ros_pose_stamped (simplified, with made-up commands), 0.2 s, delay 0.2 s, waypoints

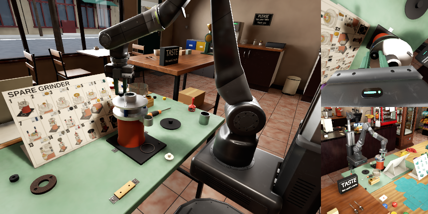R 536 153 231, 0 0 -100, -82 -58 0, 24. Base. Camera -53 606 515, 56 -71 -43, -77 -64 5
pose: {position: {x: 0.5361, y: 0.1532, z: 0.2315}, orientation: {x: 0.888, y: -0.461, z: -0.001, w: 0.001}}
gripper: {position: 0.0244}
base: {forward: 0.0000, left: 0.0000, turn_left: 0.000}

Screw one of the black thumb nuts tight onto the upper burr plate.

pose: {position: {x: 0.5365, y: 0.1530, z: 0.2301}, orientation: {x: 0.598, y: -0.802, z: -0.001, w: 0.001}}
gripper: {position: 0.0000}
base: {forward: -0.0002, left: -0.0001, turn_left: 0.000}
